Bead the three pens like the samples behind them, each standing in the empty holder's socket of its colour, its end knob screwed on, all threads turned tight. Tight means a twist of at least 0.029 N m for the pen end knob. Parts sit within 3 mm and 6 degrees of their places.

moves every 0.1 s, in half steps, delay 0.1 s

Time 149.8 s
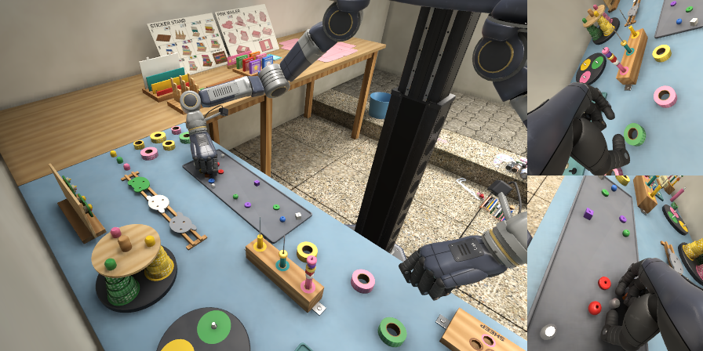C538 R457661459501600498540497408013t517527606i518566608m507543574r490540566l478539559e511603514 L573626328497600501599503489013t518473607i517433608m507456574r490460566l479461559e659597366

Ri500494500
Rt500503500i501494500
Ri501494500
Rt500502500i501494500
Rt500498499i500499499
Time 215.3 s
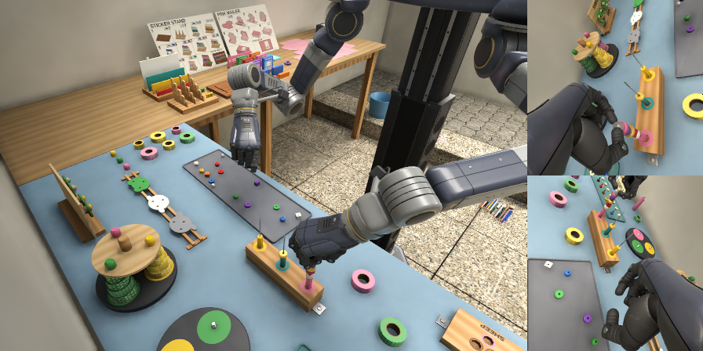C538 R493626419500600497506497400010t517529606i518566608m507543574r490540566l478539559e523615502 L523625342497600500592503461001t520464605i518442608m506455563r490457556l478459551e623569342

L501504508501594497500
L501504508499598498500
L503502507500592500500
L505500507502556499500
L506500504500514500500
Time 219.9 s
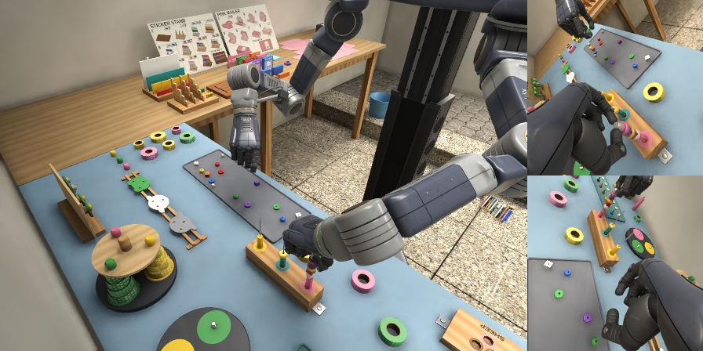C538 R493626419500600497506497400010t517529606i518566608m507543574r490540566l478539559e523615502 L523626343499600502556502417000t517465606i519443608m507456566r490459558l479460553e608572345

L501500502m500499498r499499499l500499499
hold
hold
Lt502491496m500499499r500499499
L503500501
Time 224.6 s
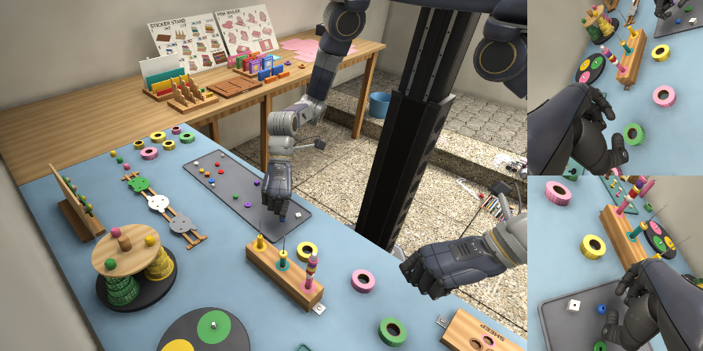C538 R513651401500600497488497401011t517528606i518566608m507543574r490540566l478539559e542622497 L573626328497600501599503488010t517471606i518435608m507457574r490460566l478461560e668577357

hold
hold
R500520504
R500542504
R499546503
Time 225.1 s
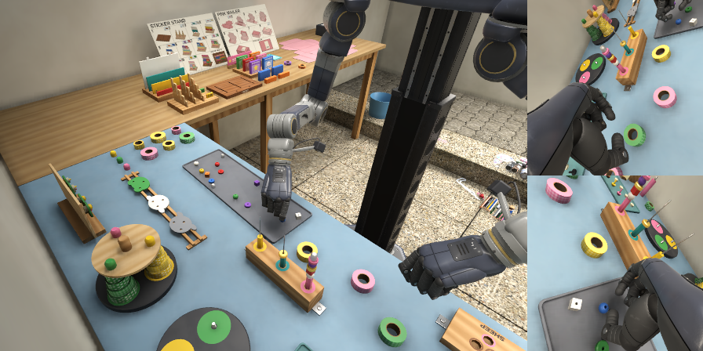C538 R513655401500600497488497401011t517528606i518566608m507543574r490540566l478539559e545623497 L572626329497600501599503488010t517471606i518435608m507457574r490460566l478461560e668577357

R499538503
R499520503
hold
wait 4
R500498504
hold
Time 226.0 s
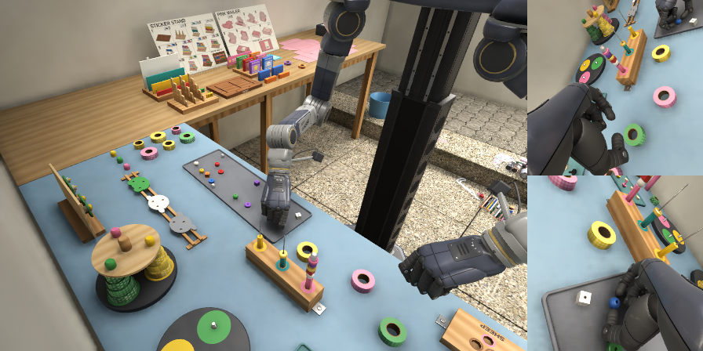C538 R513660401500600497488497401011t517528606i518566608m507543574r490540566l478539559e547623497 L572626329497600501599503488010t517471606i518435608m507457574r490460566l478461560e668577357

R499500503
hold
hold
Rt500505500i500495500
hold
Ri500495500
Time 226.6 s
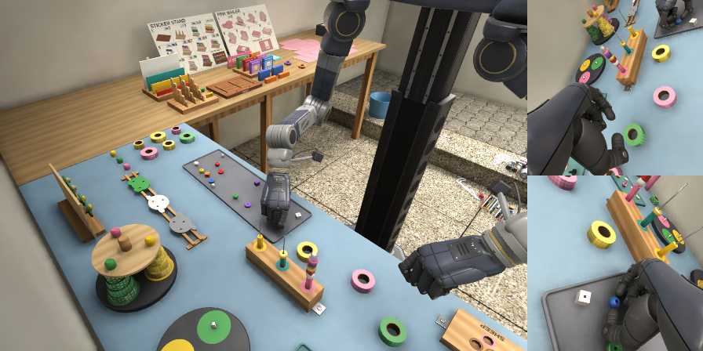C538 R512660401500600497488497401006t517531606i518562608m507543574r490540566l478539559e547623497 L572626329497600501599503488010t517471606i518435608m507457574r490460566l478461560e668577357

Ri501495500
Rt500502500i500497500
Rt500499500i500498499
Rt501500499m500500497r500500497l501500498
Ri501498498
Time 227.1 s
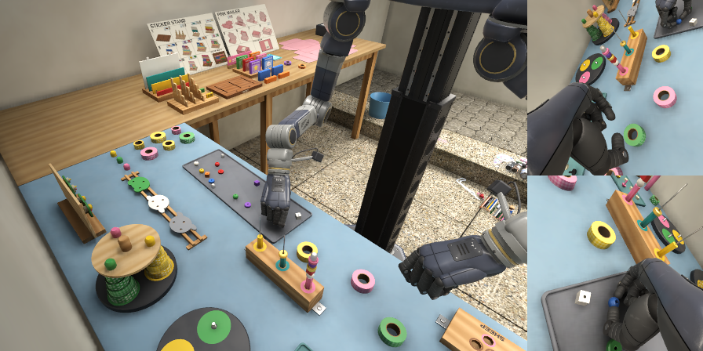C538 R512660401500600497488497401005t517531606i518559608m507543574r490540565l479539559e546623497 L572626329497600501599503488010t517471606i518435608m507457574r490460566l478461560e668577357

R501494502t501504499i501496499m500500497r500500497l501500497
R501486502t500503499m500500497r500500497
R499470498m500500497l500500498
R499450492t500503499m500500497r500501498l500501498e455492497
R495434474r499501498
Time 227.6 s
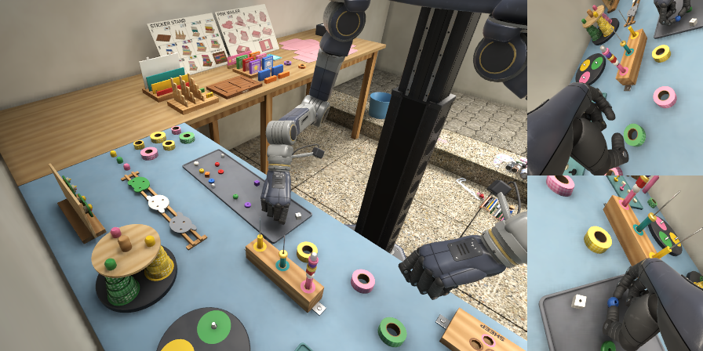C538 R512654400500600497488497401003t518533606i519559608m507543568r491540561l479540555e542622497 L572626329497600501599503488010t517471606i518435608m507457574r490460566l478461560e668577357

R494426448m500501498
R493422431
R493420427
R493422427
R492424425
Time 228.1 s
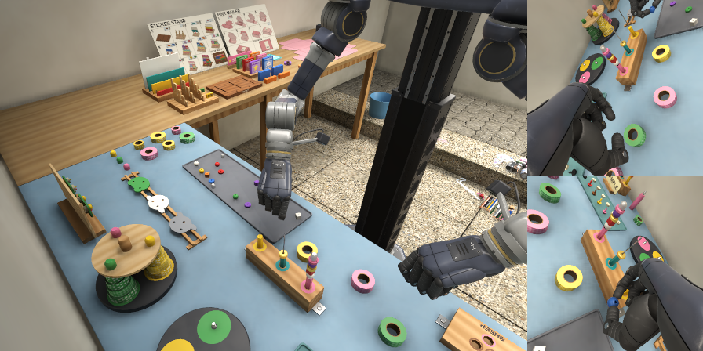C538 R510633381500600498488498401004t518533607i519559608m507544567r490541560l479540554e517611481 L572626328497600501599503488010t517471606i518435608m507457574r490460566l478461560e668577357

R490434420
R490448413498500501500
R492466419
R493484438
R495494463
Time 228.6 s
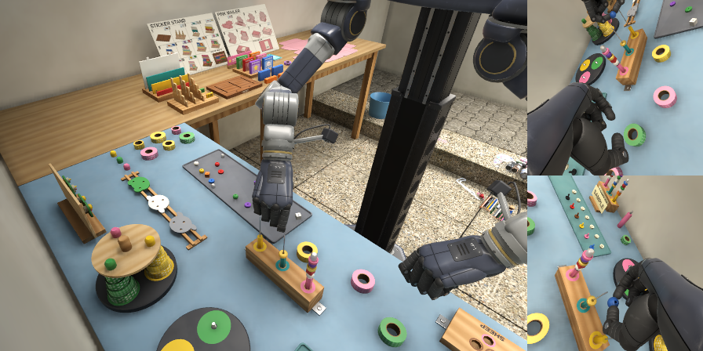C538 R508621359500600498488498401003t518533607i519559608m507544567r490541560l479540554e509596460 L572626328497600501599503488010t517471606i518435608m507457574r490460566l478461560e668577358

R497498488
hold
hold
R500500504
hold
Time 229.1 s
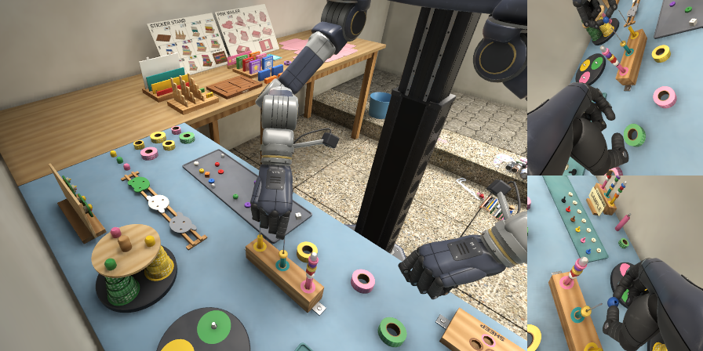C538 R508621357500600497488497401003t518533607i519559608m507544567r490541560l479540554e509595459 L572626329497600501599503488010t517471606i518435608m507457574r490460566l478461560e668577358

hold
R500500504
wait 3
R507504501501500497500
R511510500
R509510501
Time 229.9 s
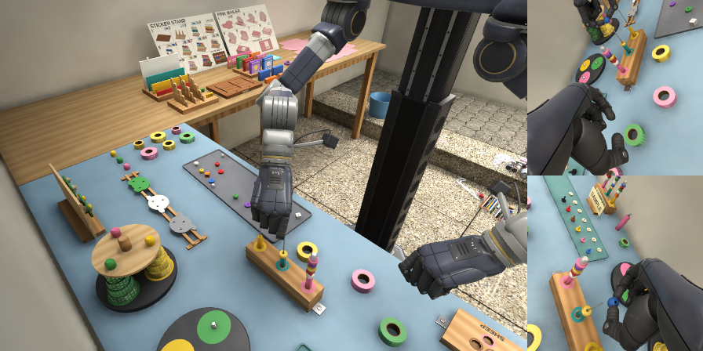C538 R508622357501600498488498401003t518533607i519559608m507544567r490541560l479540554e510596458 L572626329497600501599503488010t517471606i518435608m507457574r490460566l478461560e668577358

R503508501
R501508502
R502506504
R502506504e496496502
R499508503
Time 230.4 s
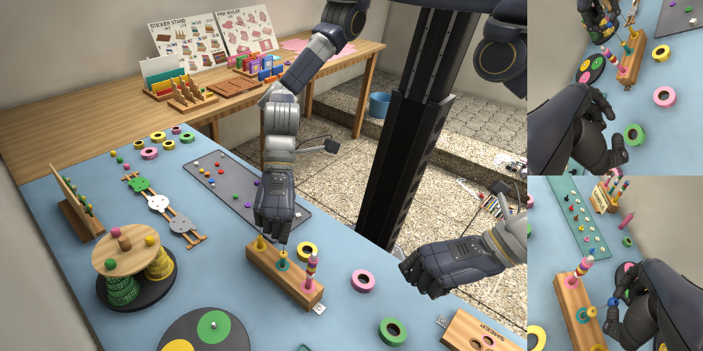C538 R509624357501600498488498401003t518533607i519559608m507544567r490541560l479540554e510596459 L572626329497600501599503488010t517471606i518435608m507457574r490460566l478461560e668577358

R499518503
R502532504
R501546502
R501556502
R499546503
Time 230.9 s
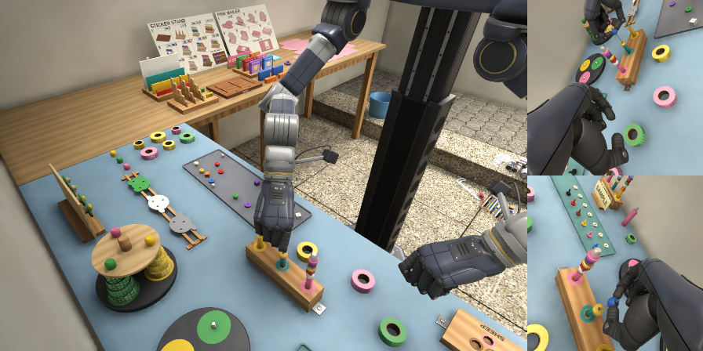C538 R509633357501600498488498401003t518533607i519559608m507544567r490541560l479540554e513599460 L572626329497600501599503488010t517471606i518435608m507457574r490460566l478461560e668577358

R502526504
R502510504
hold
hold
Rt500501499i500498499 L488504522500496500500e499498498
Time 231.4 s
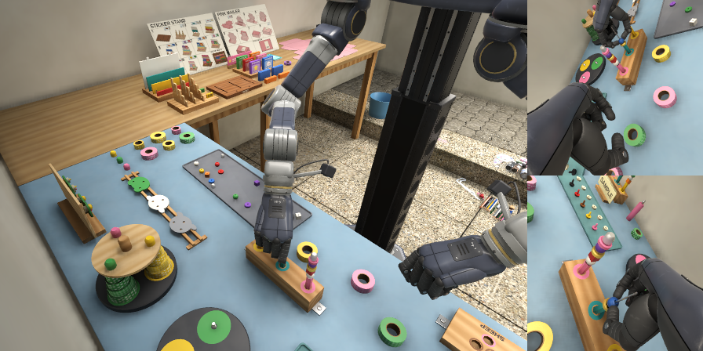C538 R509639357501600498488498401003t518533607i519559608m507544567r490541560l479540554e514600461 L572626329497600501599503488010t517471606i518435608m507457574r490460566l478461560e668577358

Rt500499500i500499500 L473512544500494500500e497500497
Rt500498500i500502500 L460518565499490498500
R499496503t500497501i500503500 L451522579499488498500
R499484503t500496500i500504500 L448524587499488498500
R501468502i500505500m500500501r500500501l500500501 L446526588500486500500
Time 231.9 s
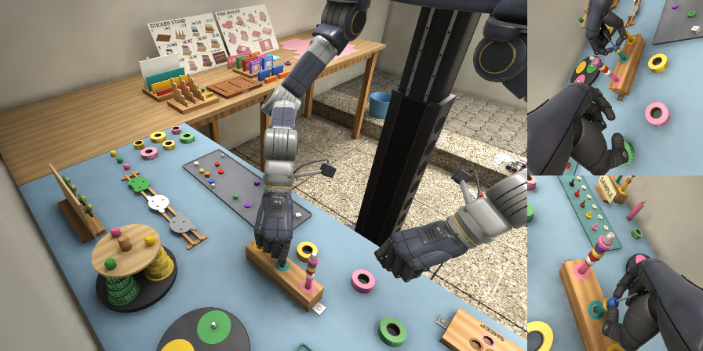C538 R509638357501600498488498401007t518530607i518561608m507544567r490541560l479540554e513600461 L563631344498600500600502496010t517471606i518435608m507457574r490460566l478461560e664579356

R501442502t500499499i499504499m500499504r500500502l500500502 L446526588500486500500
R501422502m500500505r500500504l500500503 L446526588499486498500
R500420506m500500505r500500504l500500502e478470488 L448526587499486498500e437548500
R499430513m500500504r500499503l500500502 L448526587500486500500e432552509
R489458537499498498500r500500502 L445526586500486500500
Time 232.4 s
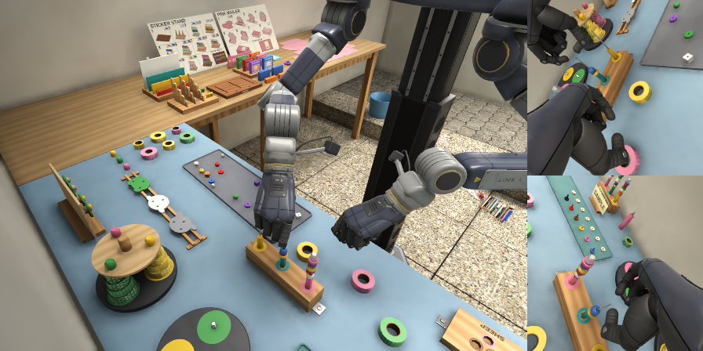C538 R509621357501600498488498401011t518529606i517566608m507544572r490540564l478540557e509594459 L548638368500600500600500509010t517471606i518435608m507457574r490460566l478461560e649592356

R482482562500494500500i500499500 L445526586499486498500
R477496585500492500500r500500501l500500501 L447526585499486498500
R474500598500492500500 L448524587500486500500
R474500602500492500500l501499501 L447524585500486500500e418538537
R475500601500492500500 L451524579500488500500i500501500
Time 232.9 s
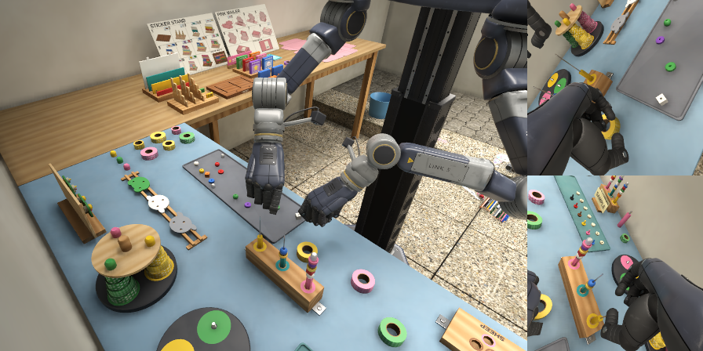C538 R503617378501600497494497400010t518529606i518565608m507543574r490540566l478540559e508603476 L532646392501600501597499522010t517471606i518435608m507457574r490460566l478461560e627606366

R475500600503492501500 L461520562500490500500
R475500600503490501500e513520568 L475514543500494500500
R475500600500490500500e517520567 L490506522
R476504597500492500500 L499500507
R479516589503492501500
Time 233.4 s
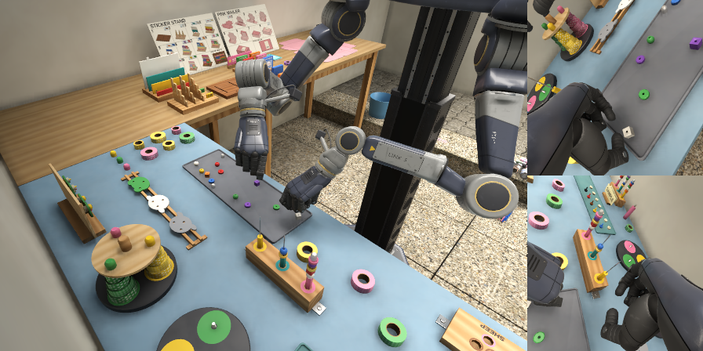C538 R496617405500600496502496400010t518529606i518565608m507543574r490540566l479539559e514610495 L524650404502600501596498529010t517471606i518436608m507457574r490460566l478461560e617610371

R482528575503494501500 L503498501498500501500
R489536546502496499500
R497538519 L501500502500500500500
R500524504
L502498499
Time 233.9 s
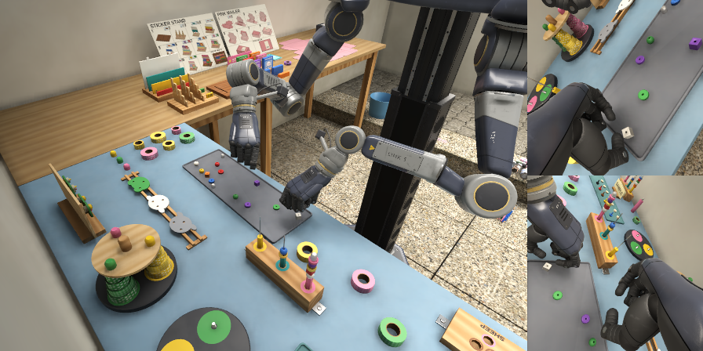C538 R492626419500600497506497400010t518529606i518565608m507543574r490540566l479539559e523615501 L524650404502600500596498529010t517471606i518436608m507457574r490460566l478461560e617610371

hold
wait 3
L502500499
R504498498
L504500498
hold
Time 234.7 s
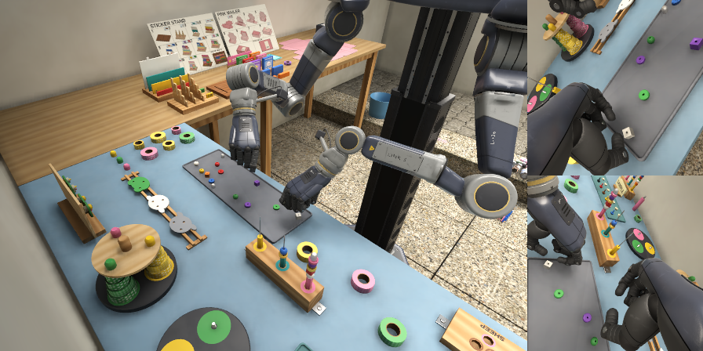C538 R492626419500600497506497400010t518529606i518565608m507543574r490540566l479539559e523615501 L524650404502600500596498529010t517471606i518436608m507457574r490460566l478461560e617610371

hold
hold
L501522502
L500544500
L502546499
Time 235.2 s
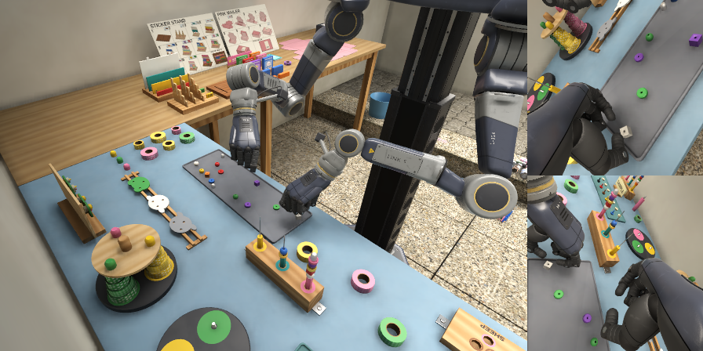C538 R492626418500600497506497400010t518529606i518565608m507543574r490540566l479539559e523615501 L524655404502600501596498529010t517471606i518436608m507457574r490460566l478461560e618611373

L502536499e507504506
L503520501e502500499
hold
hold
L502498499
Lt500496500i500504500
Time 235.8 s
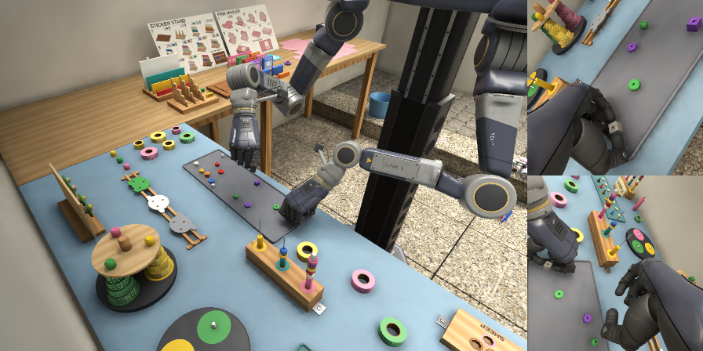C538 R492626418500600497506497400010t518529606i518565608m507543574r490540566l479539559e523615501 L524660404502600501596498529010t517471606i518436608m507457574r490460566l478461560e619611373

Lt500495500i500505500
L502498499i500505500
Li501505500
L502500499t500501500i500501500
Lt501500498i501503498m500500498r500500499l500500499
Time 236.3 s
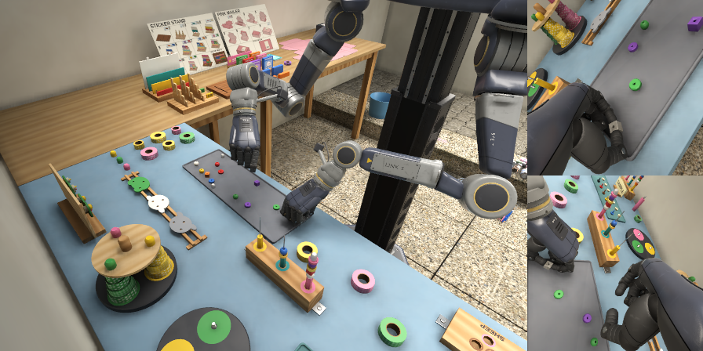C538 R492626418500600497506497400010t518529606i518565608m507543574r490540566l479539559e523615501 L524660403502600500596498529004t517468607i518441609m507457574r490460566l478461560e619611373

Lt501499498m500500497r500500497l501500497
Lt501497498i501504498m500500497
L503498501i500503499m500500497r500500497
L503490501500498500500t500498500m500500497r500500497l500500498
L502480499500496500500m500500497l500500498
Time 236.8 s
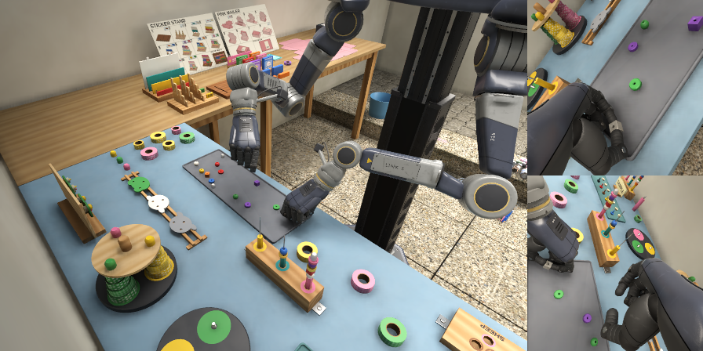C538 R492626418500600497506497400010t518529606i518565608m507543574r490540566l479539559e523615501 L525660403502600501596498529003t518467606i518441608m507457570r490460562l479461557e619611373

L500466496501492502500m500500497r500499498l500499498
L497452488501490502500
L492440466498486501500
L488432444498482501500t499498499m500499499r500499499l500499499e480476474
L485430433499482503500e480472467
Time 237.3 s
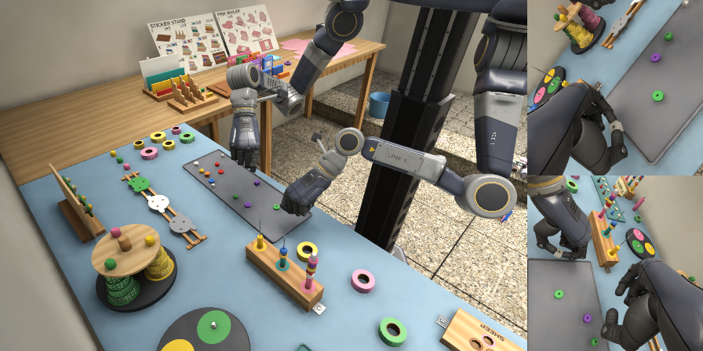C538 R492626419500600497506497400010t518529606i518565608m507543574r490540566l479539559e523615501 L523646396500600500591500540003t518467606i518441608m507456567r490459560l479460554e616609370

L483432429499482503500e479472470
L483432429498480501500e478470473
L483432429498480501500e476468473
L482438427499480503500e478468473
L482446421499480503500e480468474
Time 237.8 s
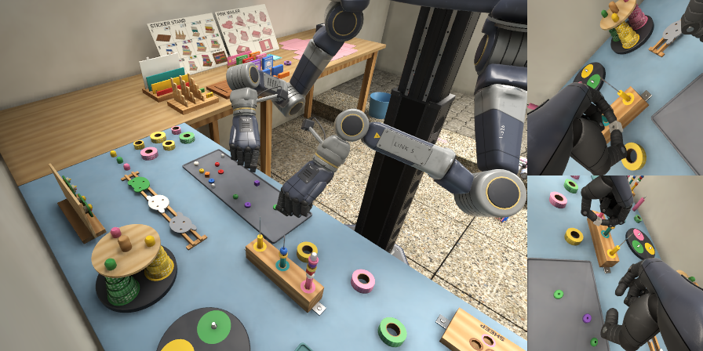C538 R492626419500600497506497400010t518529606i518565608m507543574r490540566l479539559e523615501 L517627375499600499582502557003t517467606i518441608m507456566r490459559l478459554e610600362

L480460415498482501500e484468477
L480474415498482501500e486472482
L485484433499486503500e490482487
L490492456499490503500
L497498477
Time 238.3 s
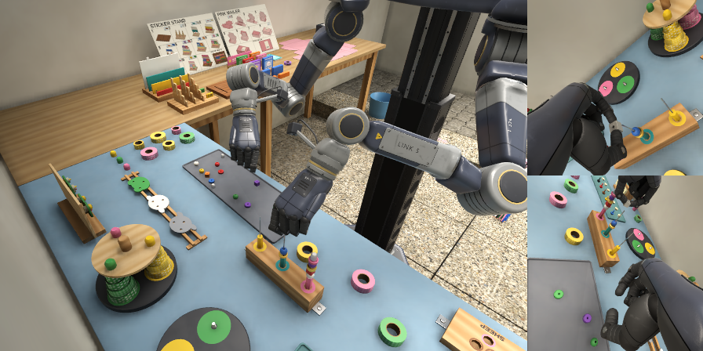C538 R492626418500600497506497400010t518529606i518565608m507543574r490540566l479539559e523615501 L512621356498600499573503568003t517467606i518441608m507456566r490459559l478459554e607594358

hold
hold
hold
hold
L497504508
L490508513
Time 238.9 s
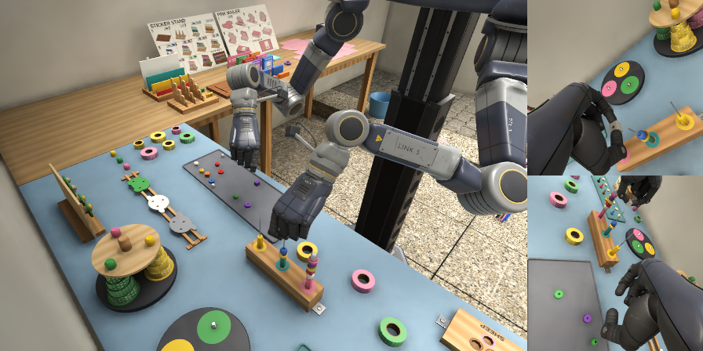C538 R492626418500600497506497400010t518529606i518565608m507543574r490540566l479539559e523615501 L512621355497600498573503569003t517467606i518441608m507456566r490459559l478459554e606594358

L493510509
L500510504
L503508501
L503506501
L503506501
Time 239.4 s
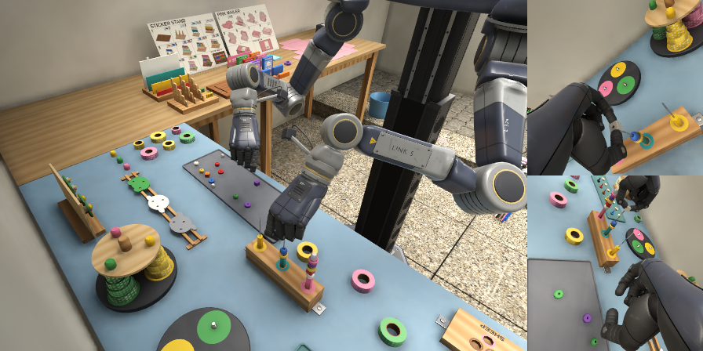C538 R492626418500600497506497400010t518529606i518565608m507543574r490540566l479539559e523615501 L510624356497600498573503569003t517467606i518441608m507456566r490459559l478459554e606595359

L503508501
L503514501
L503522501
L503534501
L503542501
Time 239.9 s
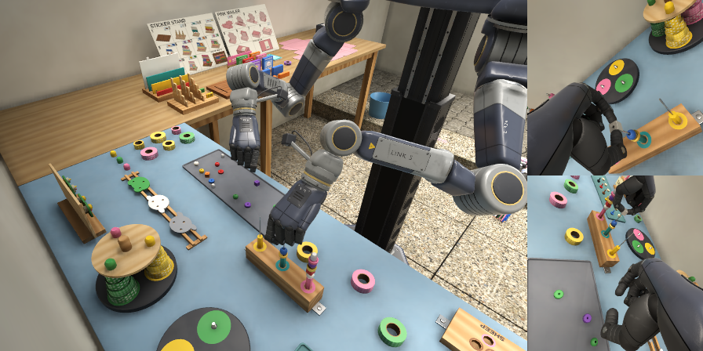C538 R492626418500600497506497400010t518529606i518565608m507543574r490540566l479539559e523615501 L510628356498600498573503569003t517467606i518441608m507456566r490459559l478459554e607598361

L503532501500500500500
L503518501e503500501
L501508502
hold
hold
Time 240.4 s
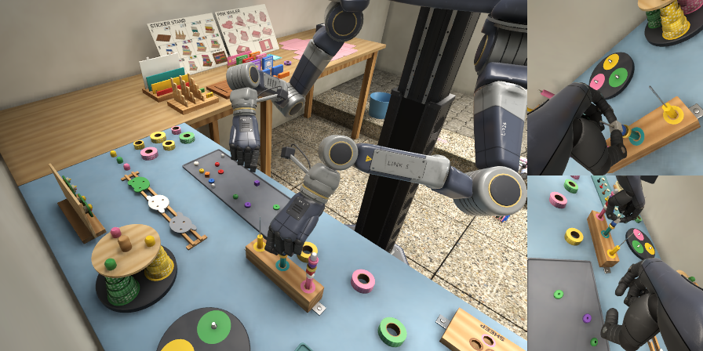C538 R492626418500600497506497400010t518529606i518565608m507543574r490540566l479539559e523615501 L510635356498600498573503569003t517467606i518441608m507456566r490459559l478459554e608599362

L502498499
R501500502t499499500i500501500 Lt500499499
R493514505 Lt500499500i500501500
R482534510500496500500 Lt500501500i500499500
R471554514500494500500 Lt500503501i500498500
R460568519500494500500 L501496502t500504500i500497499
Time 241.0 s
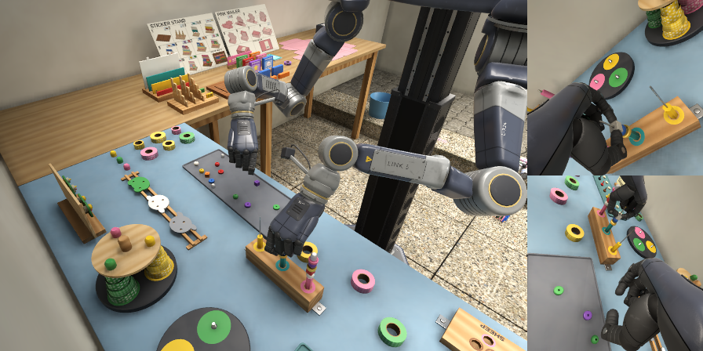C538 R489631420500600497508497400012t517528606i518566608m507543574r490540566l479539559e525616502 L511635356498600498573503569004t517467606i518440609m507456566r490459559l478459554e608599362

R458574520498492501500 L501488502500508500500i500497499
R460572519499492503500 L503480501500516500500t500501500i499496500m500500502r500500502l500500501
R469554515501494502500e492496508 L502470499500524500500m500501505l500502503
R482534510 L503460501500532500500i500499500m500500506
R492516506 L504456498500536500500m500500505r500500502l500501504
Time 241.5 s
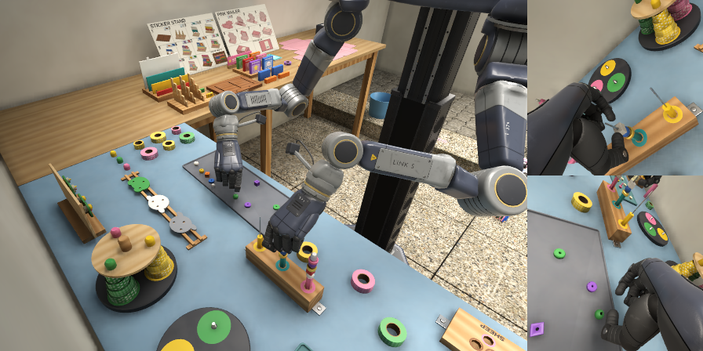C538 R479649424500600497514497401012t517528606i518566608m507543574r490540566l479539559e525616503 L510630356498600499582503557009t517470607i518436608m507456570r490459561l478460556e610596359

R499504503 L504458494500536500500l501501502
L512466482500534500500r500500502l501500502
L519476473500534500500m499500501r500500502e526478478
L523484467500536500500l500500501e528480479
L525488466500536500500r500500502e526484485
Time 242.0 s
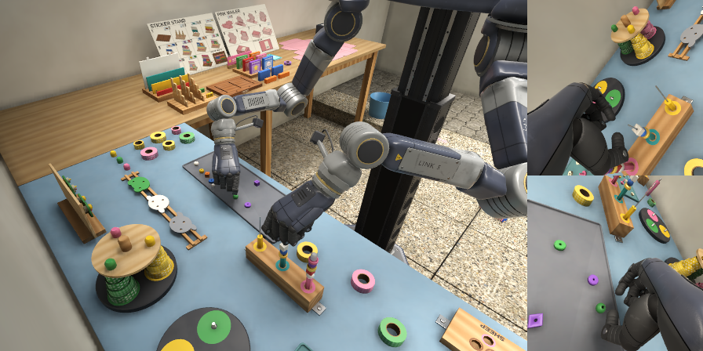C538 R478651425500600497514497401012t517528606i518566608m507543574r490540566l479539559e525616503 L513621352498600499596503526009t517470607i518436608m506456574r490459564l479461559e616590353

L527490467501536502500
L531492470500536500500r500501501
L537494469500534500500
L547496467500530500500
L568502465500518500500
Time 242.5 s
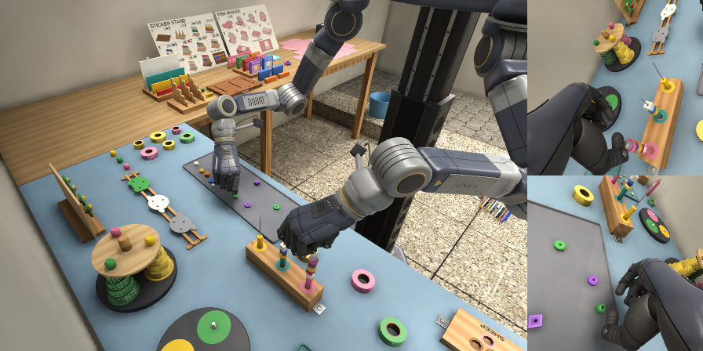C538 R478651425500600497514497401012t517528606i518566608m507543574r490540566l479539559e525616503 L521619342497600500600503493009t517470607i518436608m506456574r490460566l479461559e624589351

L589506465e566512507
L601510471
L604514478
L601516483
L600516484
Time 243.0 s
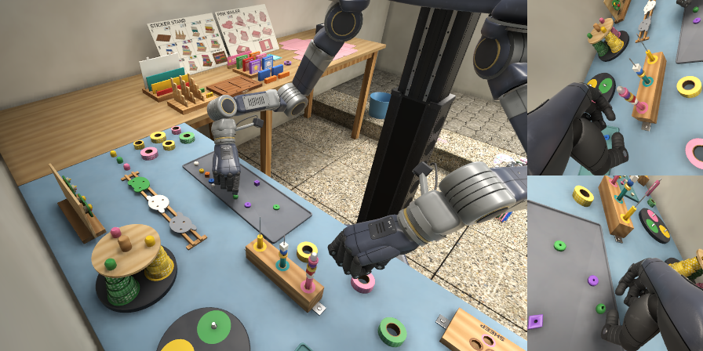C538 R478650425500600497514497401012t517528606i518566608m507543574r490540566l479539559e525616503 L547622334496600500599504488009t517470607i518436608m506456574r490460566l479461559e644595357

L599516482501500497500e562512535
L596514481
L574510486
L551508492
L524504496
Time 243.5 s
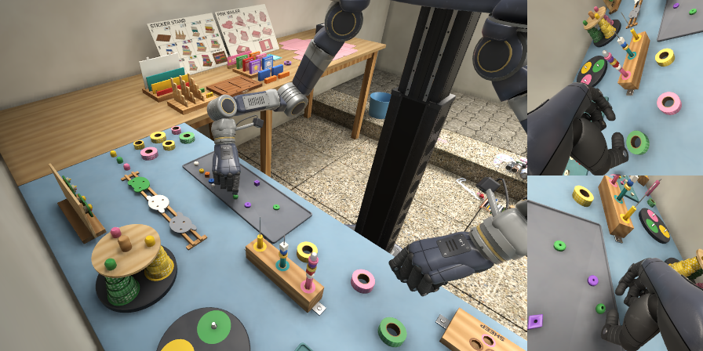C538 R478650425500600497514497401012t517528606i518566608m507543574r490540566l479539559e525615503 L571625329497600500599503488009t517470607i518436608m506456574r490460566l479461559e657599367

L506500500
hold
hold
R503520503
R503542503
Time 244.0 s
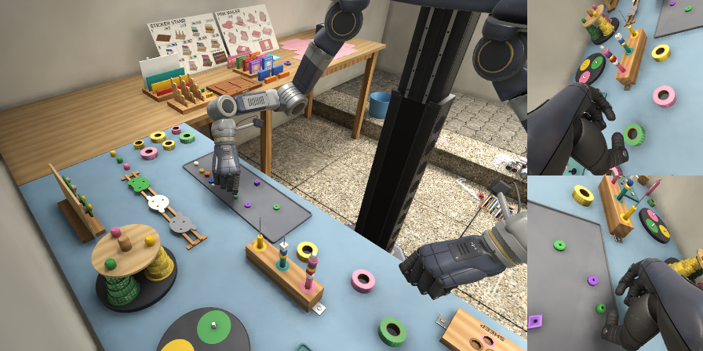C538 R478651424500600497514497401012t517528606i518566608m507543574r490540566l479539559e526616503 L573626329497600500599503488009t517470607i518436608m506456574r490460566l479461559e658598367

R501546502 L501498502
R500538500
R501520502
hold
R501500502
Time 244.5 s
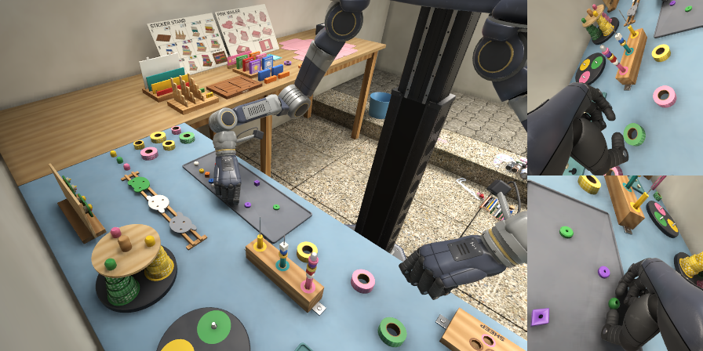C538 R478660425500600497514497401012t517528606i518566608m507543574r490540566l479539559e528617502 L573626329497600500599503488009t517470607i518436608m506456574r490460566l479461559e658598367

hold
Rt500504500i500496500
Rt500505500i500495500
hold
Ri501495500
Ri501495500
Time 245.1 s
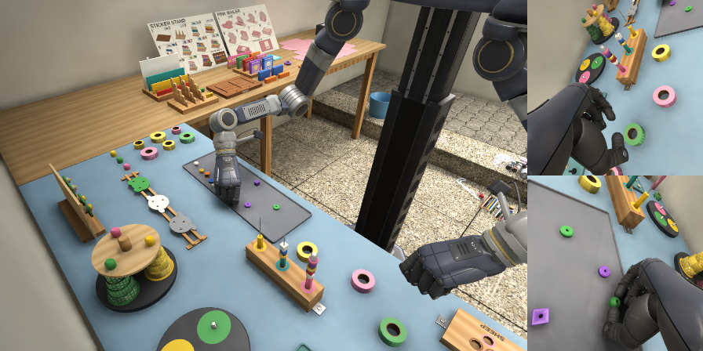C538 R478661424500600497514497401005t517532606i518561608m507543574r490540566l479539559e528617502 L573626329497600500599503488009t517470607i518436608m506456574r490460566l479461559e658598367

Rt500502500i500498500
Rt501500499i500499499
Rt501501498i500499498m500500497r500500497l500500498
R501498502t501501499
R501492502t500503499i500497499m500500497r500500497l500500497
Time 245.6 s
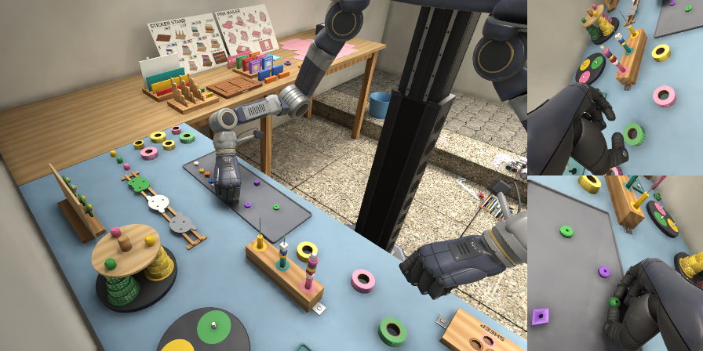C538 R478660424500600497514497401004t518532605i518559607m507543572r490540565l479539558e528617502 L573626329497600500599503488009t517470607i518436608m506456574r490460566l479461559e658598367

R503482501m500500497r500500497
R506466498m500500497l501501498
R509452490i501496499m500500497r500501498l501501498
R523444467r500501498l500501498
R537442443m500501498
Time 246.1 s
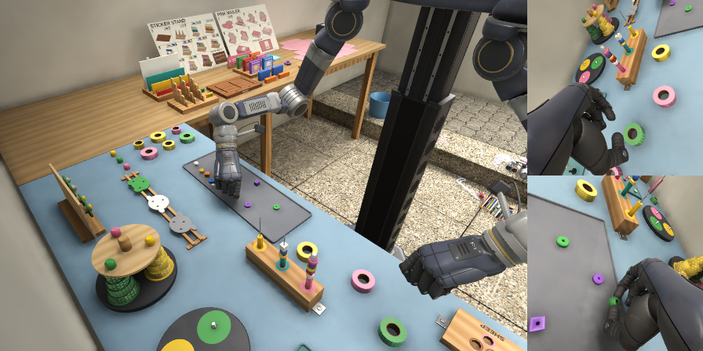C538 R480652422500600497514498401003t518533606i518559608m507544568r490540561l479540555e526616502 L573626329497600500599503488009t517470607i518436608m506456574r490460566l479461559e658598367

R546444433e467488479
R547444432r500501499
R547444432
R545446431
R544448429
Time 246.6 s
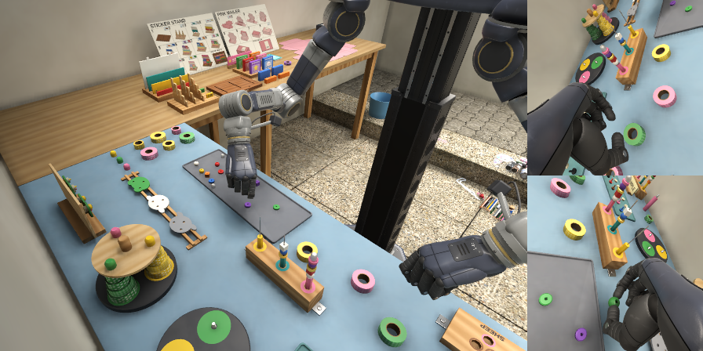C538 R492636403500600498514498401003t518533606i519559608m507545566r490541559l478541554e516612493 L573626329497600500599503488009t517470607i518436608m506456574r490460566l479461559e658599366

R543450428
R541456422
R535462418
R531468413e473458431
R527474410e478454427
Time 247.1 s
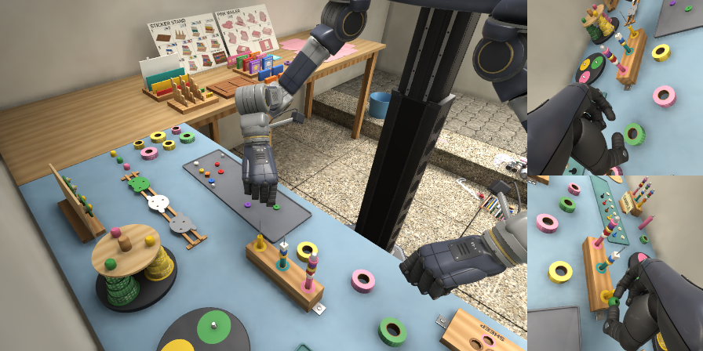C538 R503624381500600498514498401003t518533606i519559608m507545566r490541559l478541554e508602475 L573626328497600500599503488009t517470607i518436608m506456574r490460566l479461559e658599367

R521482411
R516488415
R511492433
R506496456
R501500482
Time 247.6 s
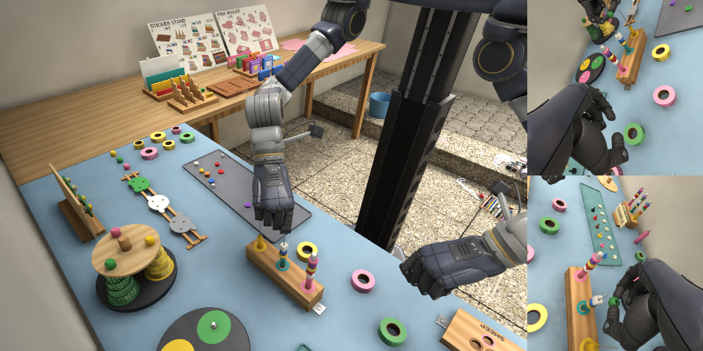C538 R508621358500600498514498401003t518533606i519559608m507545566r490541559l478541554e507592458 L573626328497600501599503488009t517470607i518436608m506456574r490460566l479461559e658599367

R499500498
hold
hold
hold
hold
R500500504
